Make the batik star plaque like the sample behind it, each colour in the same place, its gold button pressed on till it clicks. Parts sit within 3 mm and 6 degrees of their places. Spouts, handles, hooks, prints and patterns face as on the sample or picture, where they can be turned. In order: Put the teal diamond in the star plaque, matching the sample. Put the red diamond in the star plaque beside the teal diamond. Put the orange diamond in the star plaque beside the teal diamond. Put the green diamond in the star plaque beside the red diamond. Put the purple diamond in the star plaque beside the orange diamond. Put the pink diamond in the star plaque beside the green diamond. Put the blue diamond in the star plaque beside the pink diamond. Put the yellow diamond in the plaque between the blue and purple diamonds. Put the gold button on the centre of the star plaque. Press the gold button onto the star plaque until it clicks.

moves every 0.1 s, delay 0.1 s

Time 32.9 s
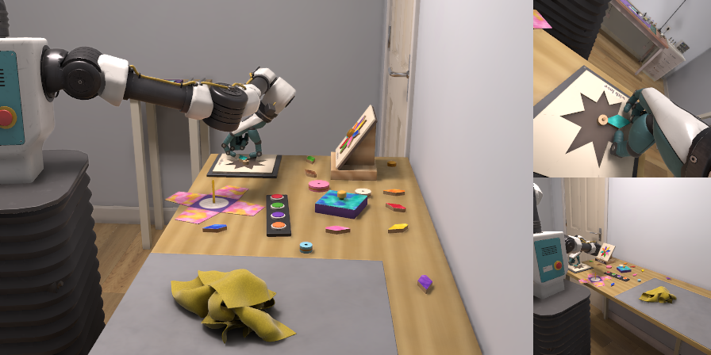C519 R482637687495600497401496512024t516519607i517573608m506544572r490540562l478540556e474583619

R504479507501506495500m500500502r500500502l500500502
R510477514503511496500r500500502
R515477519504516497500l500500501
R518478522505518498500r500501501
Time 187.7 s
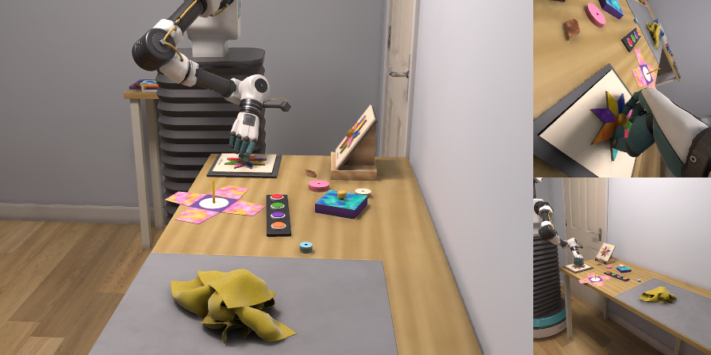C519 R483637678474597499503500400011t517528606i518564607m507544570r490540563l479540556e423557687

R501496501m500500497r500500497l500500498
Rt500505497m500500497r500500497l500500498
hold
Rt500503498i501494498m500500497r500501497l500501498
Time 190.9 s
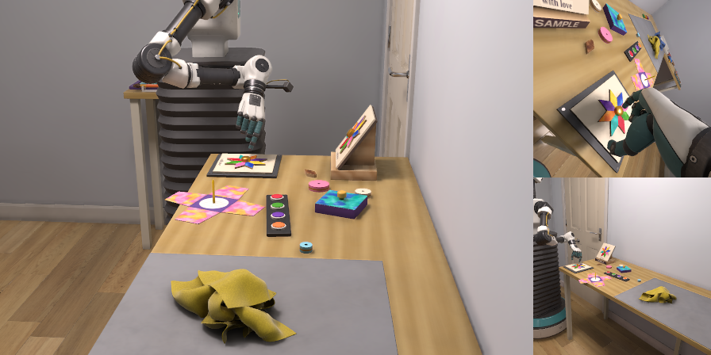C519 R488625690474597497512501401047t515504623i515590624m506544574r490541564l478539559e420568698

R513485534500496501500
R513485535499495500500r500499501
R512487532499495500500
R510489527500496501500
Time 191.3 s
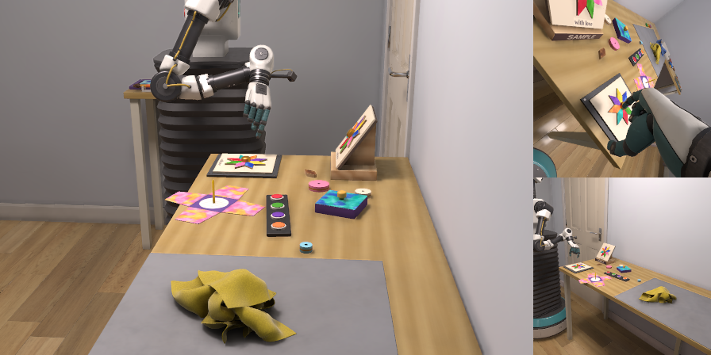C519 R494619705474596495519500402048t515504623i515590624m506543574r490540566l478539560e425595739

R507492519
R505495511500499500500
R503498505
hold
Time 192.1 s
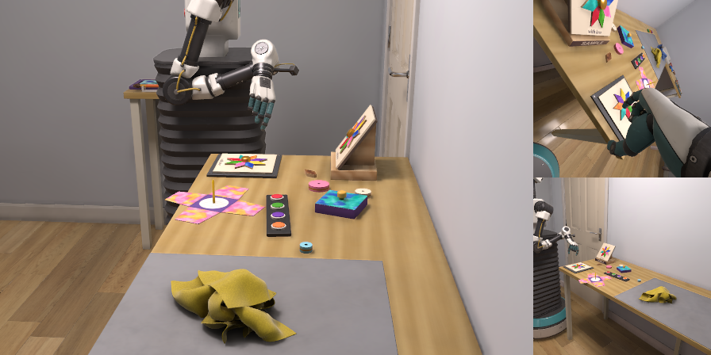C519 R496617710474596495521500402048t515504623i515590624m506543574r490540566l478539560e430598752

hold
hold
hold
hold
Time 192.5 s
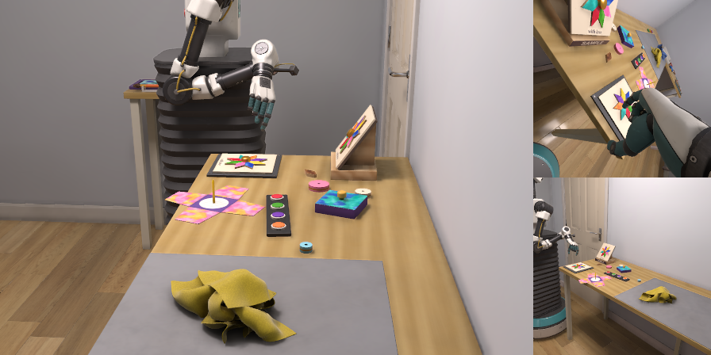C519 R496617710474596495521501402048t515504623i515590624m506543574r490540566l478539560e430598752

done
